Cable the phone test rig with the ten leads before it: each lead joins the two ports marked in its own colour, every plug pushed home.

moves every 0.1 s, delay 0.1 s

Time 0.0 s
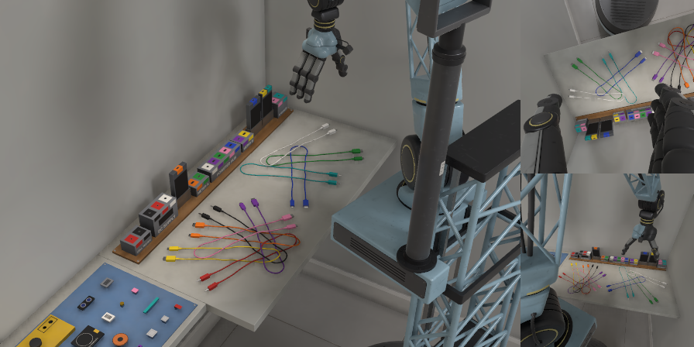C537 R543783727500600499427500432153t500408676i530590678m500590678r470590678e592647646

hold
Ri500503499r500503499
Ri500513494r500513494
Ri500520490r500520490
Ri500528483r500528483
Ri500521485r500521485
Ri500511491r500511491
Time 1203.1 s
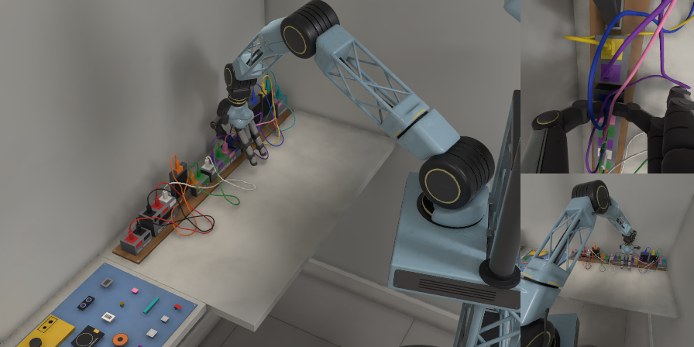C537 R471854747485598509585518451004t500486656i530607671m500513661r470609669e530709667

R498499501i500501499r500498501
R498501501500500499500r500495503
R498503501499500498500
R498504501499500498500r500495503
R499506501499500498500
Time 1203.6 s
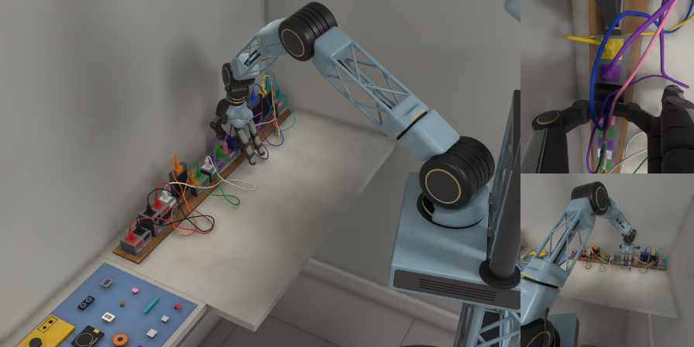C537 R471854747488599508586514450003t500486656i530603673m500513660r470604672e528711667

R499508502499500498500
R499509502499500498500
R499511502498500498500
R499511502499500498500
R499511501
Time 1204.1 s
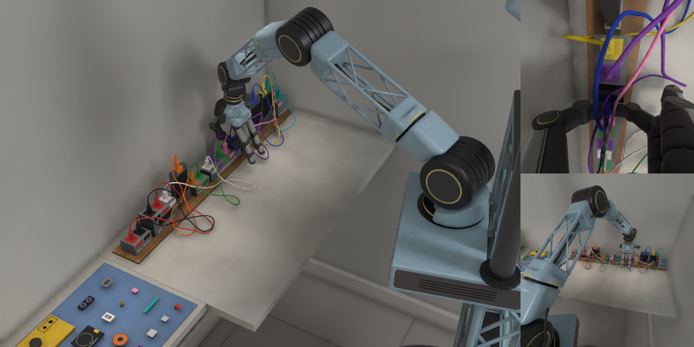C537 R471854747493600505586509450003t500487655i530603674m500513660r470602673e526715667

R499511501
hold
hold
hold
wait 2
R499512502499500499500
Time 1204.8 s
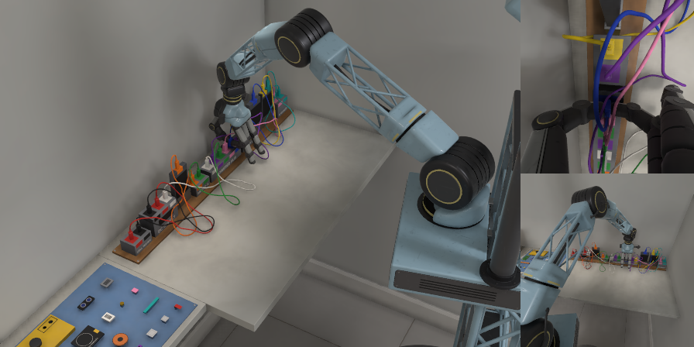C537 R471854747493600505586509450003t500487655i530603674m500513660r470602673e526715667

R498512503498500498500
R498513504498500497500
R498513504499500497500
R498513504
hold
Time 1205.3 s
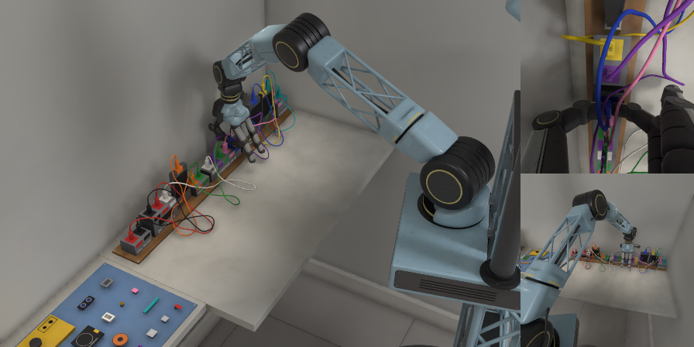C537 R471855748497600502587504450004t500487654i530603674m500514659r470602673e524718667

R498512503500500500500
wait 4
R498510503
R498509503
R498506502
R498504502
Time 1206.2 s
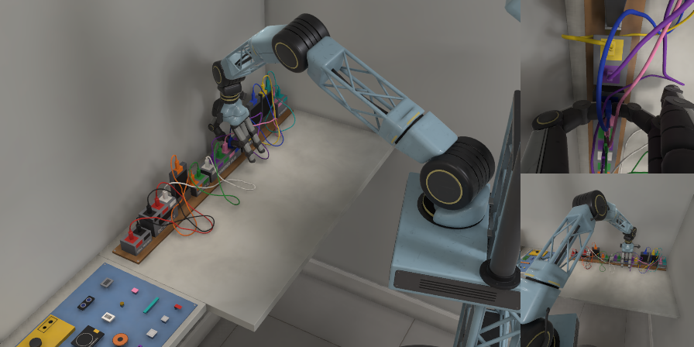C537 R471854748498600502587503450003t500487654i530603674m500514659r470602673e524718667

R498502502
R498500501
R498498501
R499497501
hold
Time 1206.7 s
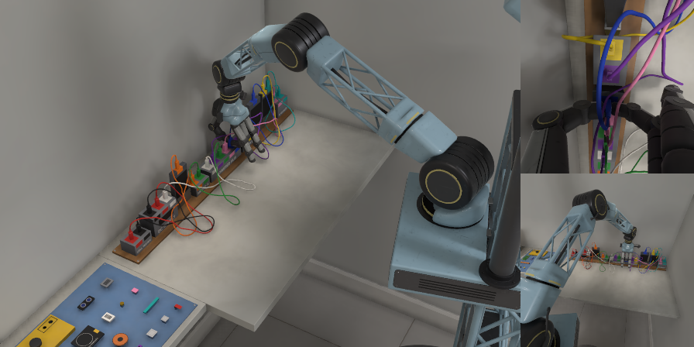C537 R471854747498600502587503450003t500487655i530603674m500513660r470602673e525718667

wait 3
R498498501
hold
hold
R499499501
R499500500r500499500
R499501500t500512493i500510494m500473482r500505497
Rt500502499i500517488m500490493r500513491
Rt500494502i500514490m500503499r500516489
Rt500493503i500515488m500505500r500515489
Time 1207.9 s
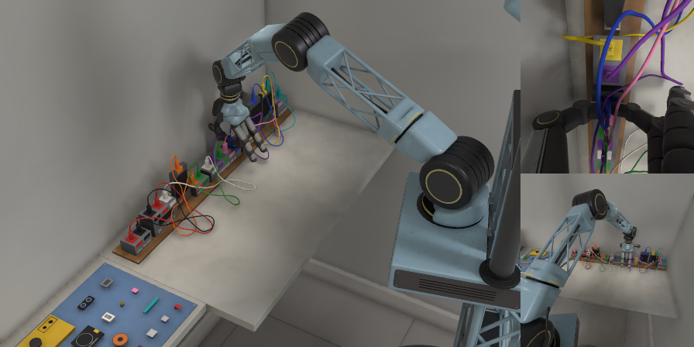C537 R471854747497600502587503450005t500485656i530615665m500514660r470612667e525717667

Rt500493503m500505500r500512490
R500500500t500496502m500504500
Rt500499500m500501500
Rt500499500i500501499m500501500
R500499500501500503500t500497500m500502500
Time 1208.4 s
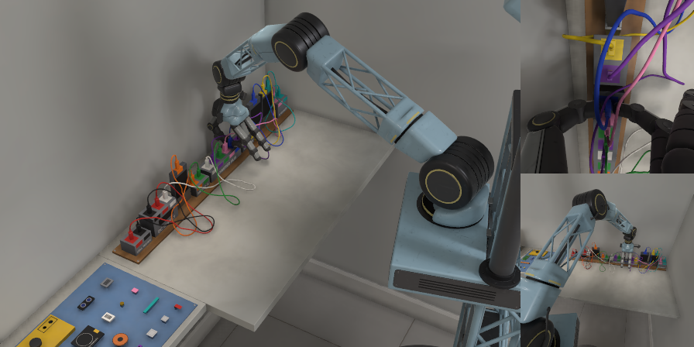C537 R471854748497600502587503450016t500480658i530624658m500518660r470624657e525718667

R501499499503500505500t500498500m500501500
R502498499504500506500t500495500i500502498m500504500
R501498499504500506500t500499500i500502498m500501500
R500498500504500506500t500496500m500504500
R500498499503500506500t500499500m500501500
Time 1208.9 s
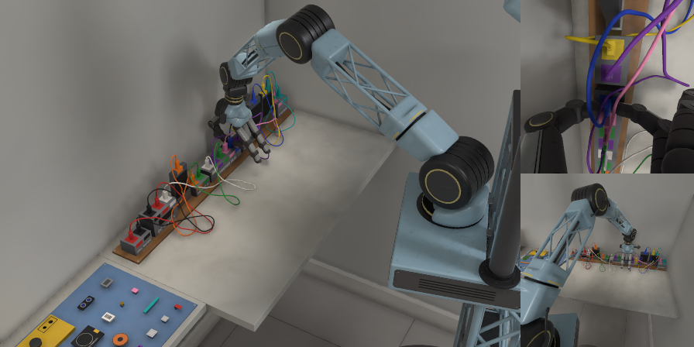C537 R471854747487599508586515451022t500476658i530623659m500522660r470624657e528711666

R501499499502500504500t500496500i500503497m500504500
Rt500495500m500505500
hold
hold
R500500500
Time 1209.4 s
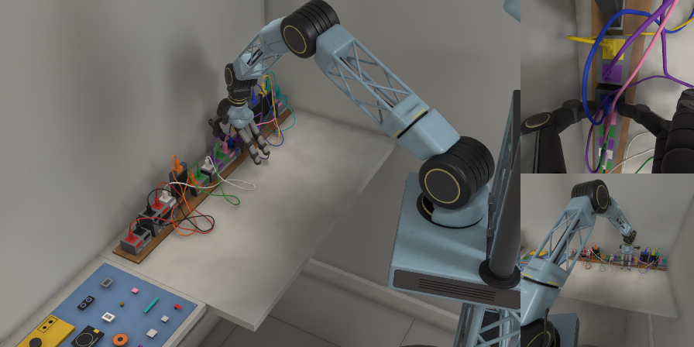C537 R471853747484598510585519451033t500471657i530623659m500527660r470624657e530709667

R500499500
R500497500e504497502
R500492500
R501486500
R500481500
R500477500
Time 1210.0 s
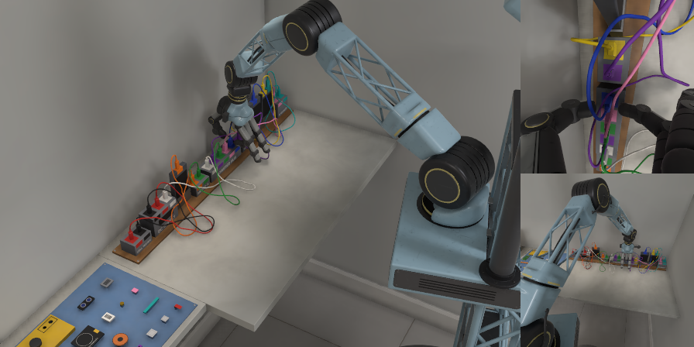C537 R471849747484598510585519451034t500471657i530623659m500528660r470624657e532705666

R501477499t500499500m500501500
R500478497t500498500m500502500
R497479494t500499501m500501500
R493484487t500497501m500502500
R490489481
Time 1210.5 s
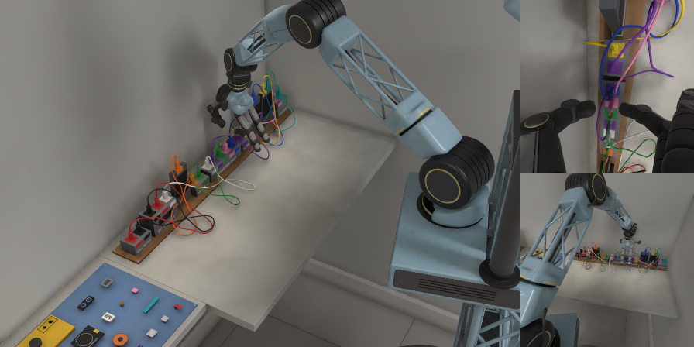C537 R470838746484598510585519451037t500469658i530623659m500529660r470624657e533698661

R487494474t500498500
R484497470
R483500470
R485502471499500500500
R487504477
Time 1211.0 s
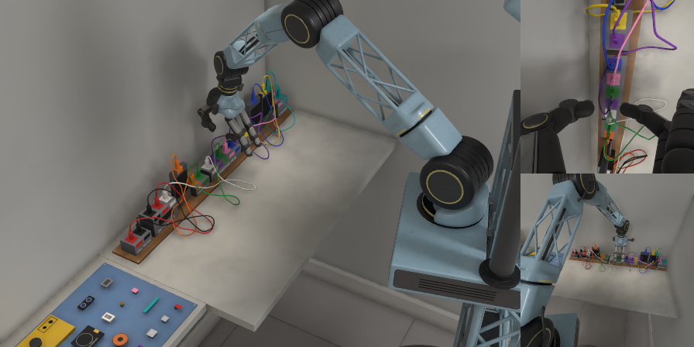C537 R463836732484598510585519451040t500467658i530623659m500530660r470624657e529694652

R491504483
R494505489
R497504494
R498503498
R499501499
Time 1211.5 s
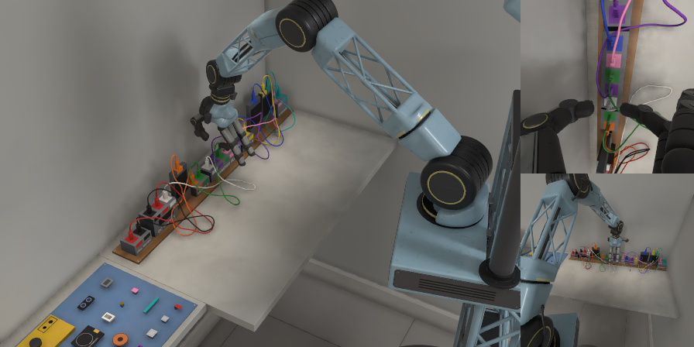C537 R459838725484598509585519451040t500467658i530623659m500530660r470624657e527695649

hold
hold
hold
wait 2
R500506501501500500500
R500512501
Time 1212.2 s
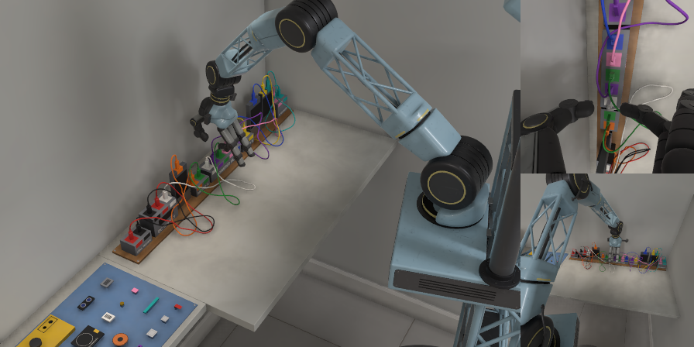C537 R459839725483598510585519451040t500467658i530623659m500530660r470624657e527695649

R499517501
R499518501e498510508
R500519500
R501519500
R500516500
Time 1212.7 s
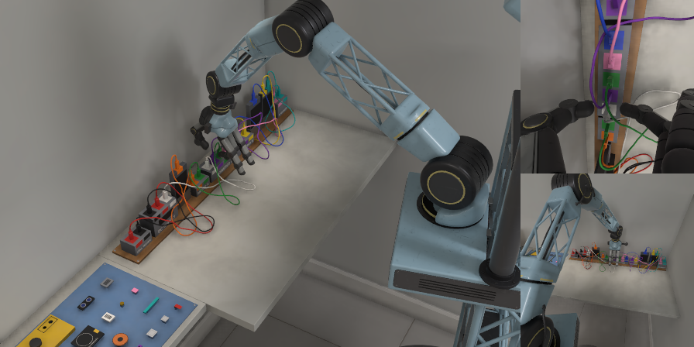C537 R459848725484598510585519451040t500467658i530623659m500530660r470624657e525701653

R500512500
R501509500
R500506500t500503500i500502498m500498500
R500503500499500499500m500497499r500500501
R499501500499500497500t500507498i500499501m500489496r500497503
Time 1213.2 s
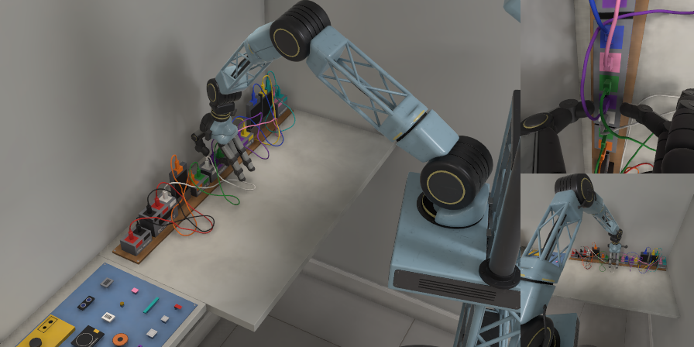C537 R459853725484598509585519451037t500469658i530622660m500529660r470625656e523704654

R499501501498500497500t500503500i500503497m500498500r500500501
R498501500498500497500t500501500i500503497m500498500
R500501501498500497500t500507497i500500499m500489496r500496503
R499500501499500497500t500501500i500503497m500498501r500501499
R499499501498500497500t500503501m500498502
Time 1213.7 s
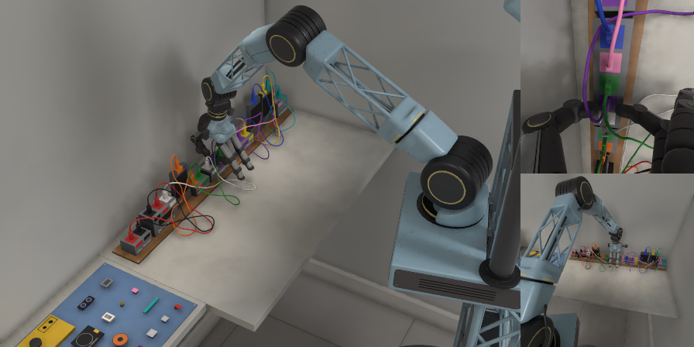C537 R459853726490599507586512450020t500475656i530619662m500518657r470622659e521707653

R498499501498500497500t500502502m500500503
R499500501498500497500t500504501m500497501
R499501499498500497500t500505500m500496500
R499500500499500497500t500505500m500497500
R500499501499500498500t500502499
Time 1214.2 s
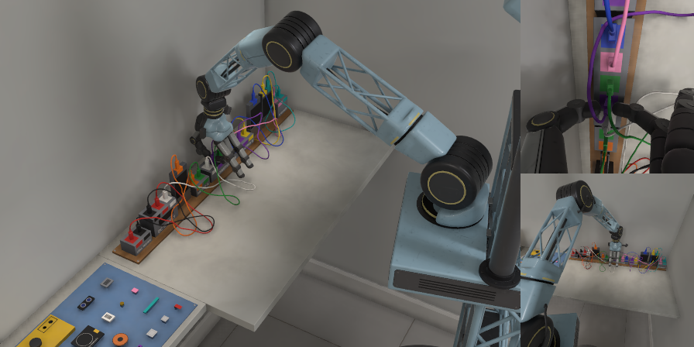C537 R458853726495600503586506450014t500479658i530620661m500517660r470625657e518711653

Rt500505497i500502498m500490495r500496503
Rt500500499i500504496m500499500r500501500
Rt500501500i500504496m500498499r500501500
R499500500t500506497i500502498m500490494r500497503
Rt500514492i500499501m500477485r500493506
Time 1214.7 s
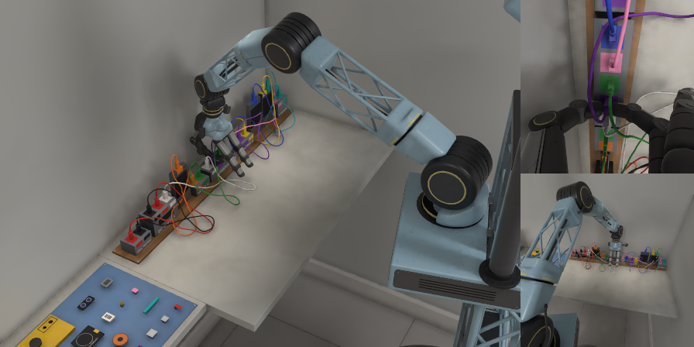C537 R458853726496600503586505450007t500483657i530619662m500513658r470624658e518711653

Rt500518488i500496503m500471479r500491508
Rt500516490i500494504r500493505
Rt500516491i500493505m500469479r500494504
Ri500492505r500495504
Ri500492505m500469478r500492505
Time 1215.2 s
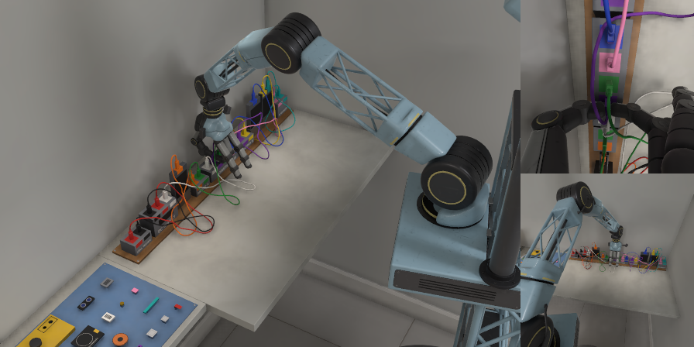C537 R459853725496600502586504450003t500486655i530610668m500513659r470611668e518711653

Ri500493505m500469477
Ri500493504r500496502
R498501501500500500500i500496502r500496502
R497503501500500499500i500501499r500496502
R497505501i500499500r500495502
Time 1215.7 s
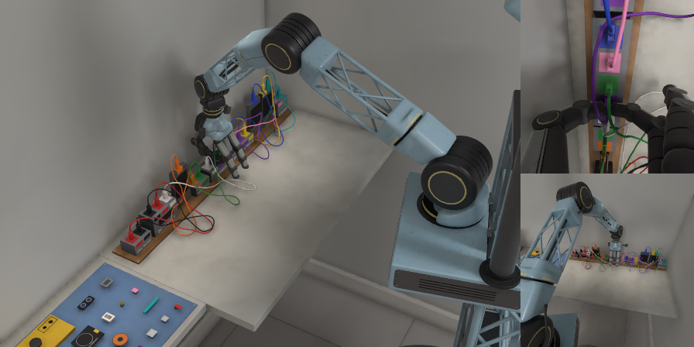C537 R458853725497600502587504450003t500487655i530602673m500513659r470602673e518712653

R496507501
R496509501i500496502m500468477r500496502
R496511501t500516490i500496502m500469478r500496502
R496512501
R496513501
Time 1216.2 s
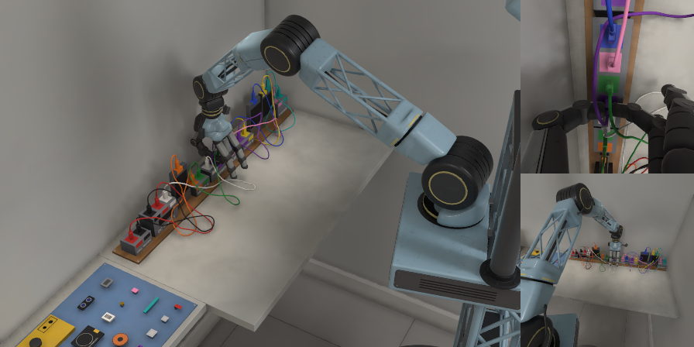C537 R458854725498600503587503450004t500487654i530598675m500514658r470596676e517713653

R496513501
Ri500498501m500468480r500499500
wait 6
R497510501
R497508501
R498506501
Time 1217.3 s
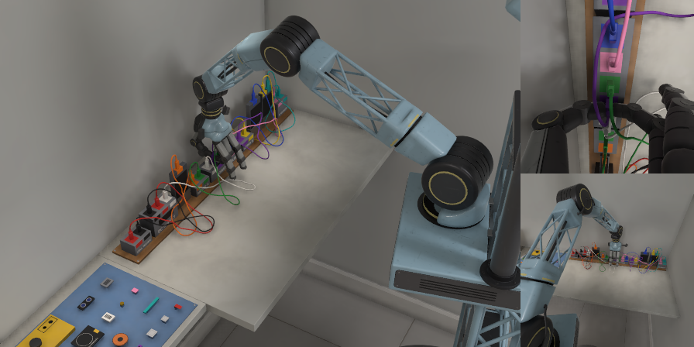C537 R458854726498600502587503450004t500487654i530596676m500514658r470594676e517713653

R498504501
R498502501
R498499501
R498498501
R498497501m500468477
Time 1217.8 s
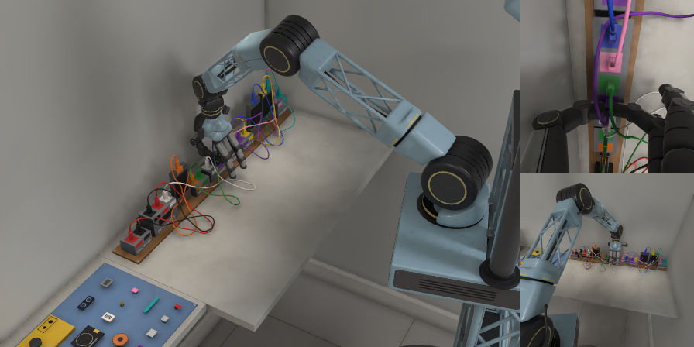C537 R458854725498600502587503450003t500487655i530596676m500514659r470594676e517713653

hold
hold
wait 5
R499499501
R499500500t500512493m500475483
Rt500504498m500490496
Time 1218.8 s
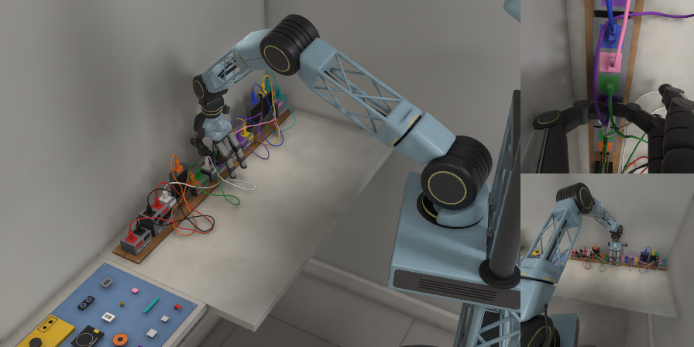C537 R458853725498600502587503450003t500487655i530596676m500513660r470594676e517712653

Rt500499500m500499500
Rm500501500
Rt500499500
R500501500
Rt500497500m500502500
hold
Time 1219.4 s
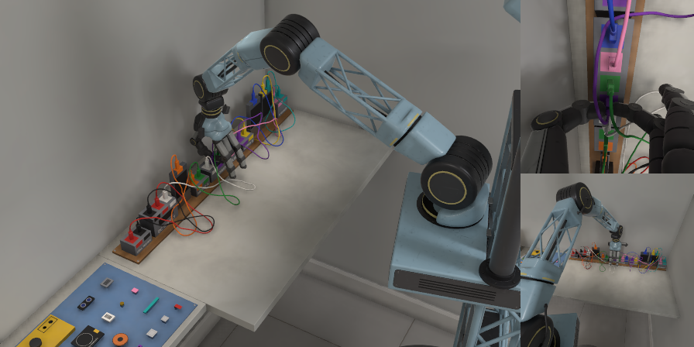C537 R458853725497600502587504450007t500485656i530596676m500515660r470594676e518712653

Rt500497499m500502499
Rt500499500i500502499m500501500r500502499
Rt500498501i500515491m500501500r500515492
R500500500501500503500t500495502i500520487m500503500r500520489
R501499499503500505500t500497502i500521486m500502500r500520488
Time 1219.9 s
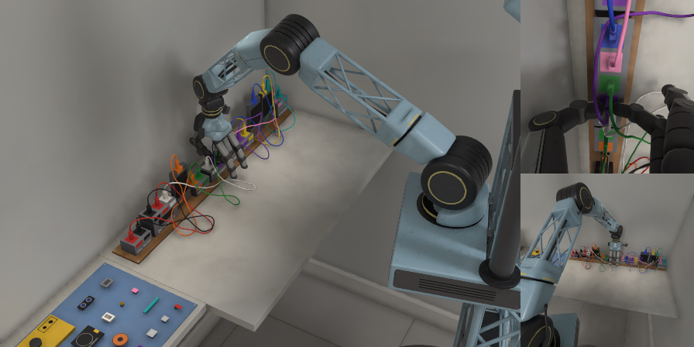C537 R458854725496600503586505450014t500481656i530607670m500518660r470607670e518711653

R503498499504500506500t500494501i500515489m500504500r500516489
R502498499503500505500t500498501m500501500r500511492
R501499500503500505500t500495500i500505496m500504500
R501499499503500504500t500498500i500503497m500501500r500503498
R501498498502500504500t500496500i500502498m500504500r500503497
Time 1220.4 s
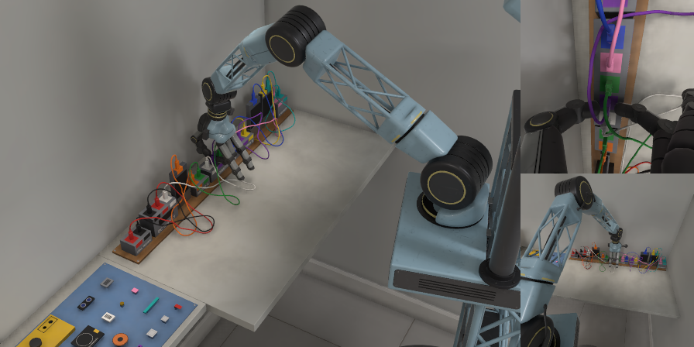C537 R459853725487599509585516451023t500476657i530623658m500522660r470623659e521705653

R501498499501500503500t500499501m500501500r500502498
R501500501501500502500t500496501m500504500
Rt500493500i500501500m500506500
R500500499t500494500m500506500
hold
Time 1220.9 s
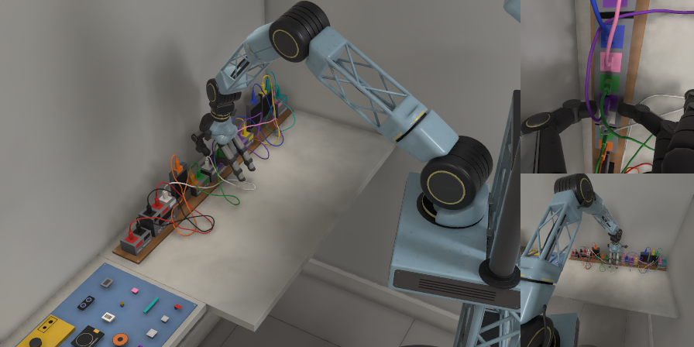C537 R459853725484598510585519451035t500470657i530626656m500528660r470625657e523704653

hold
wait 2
R500499500t500499500
R500496500
R501492500
R501486500
